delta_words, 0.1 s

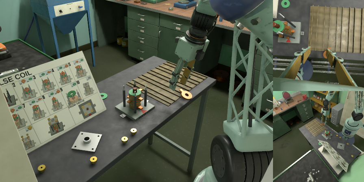R 208 589 959, -17 98 13, 74 3 67, 74. Base. Camera 693, 0 55 83, 100 0 0

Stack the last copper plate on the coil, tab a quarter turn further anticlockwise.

R right 37 down 29 away 12 tipaway 1 cw 1 tipleft 1 B500500500
